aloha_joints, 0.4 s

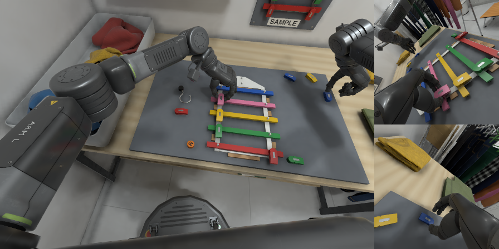R joints 86 63 -90 68 56 -98 116, 479 -603 61, 0 -1 -100, -35 -94 1, 31, tips 15 24 125, 24 70 126, 6 70 126, -10 40 66, -21 39 59. L joints 83 -5 -85 51 110 -63 -60, 498 -175 53, 0 -6 -100, 27 96 -5, 16, tips 15 -32 124, 24 -63 125, 7 -62 125, -11 -43 56, -22 -42 51. Torso joints 248. Base. Head -5 54. Camera 104 -10 521, 51 -5 -86, -9 -100 1
[1.449, -0.092, -1.482, 0.882, 1.927, -1.093, -1.040, 0.16, 0.015, -0.032, 0.124, 0.024, -0.063, 0.125, 0.007, -0.062, 0.125, -0.011, -0.043, 0.056, -0.022, -0.042, 0.051, 1.509, 1.094, -1.575, 1.190, 0.971, -1.715, 2.024, 0.33, 0.015, 0.024, 0.125, 0.024, 0.070, 0.126, 0.006, 0.070, 0.126, -0.010, 0.040, 0.066, -0.021, 0.039, 0.059, 0.248, 0.000, 0.000, 0.000, -0.093, 0.945]

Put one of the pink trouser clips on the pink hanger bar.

[1.448, -0.094, -1.511, 0.875, 1.953, -1.075, -1.055, 0.00, 0.016, -0.045, 0.120, 0.023, -0.057, 0.123, 0.007, -0.056, 0.123, -0.011, -0.044, 0.055, -0.022, -0.042, 0.051, 1.509, 1.094, -1.574, 1.191, 0.971, -1.715, 2.023, 0.33, 0.015, 0.025, 0.125, 0.024, 0.070, 0.126, 0.006, 0.071, 0.126, -0.010, 0.040, 0.066, -0.021, 0.039, 0.058, 0.248, 0.000, 0.000, 0.000, -0.093, 0.944]
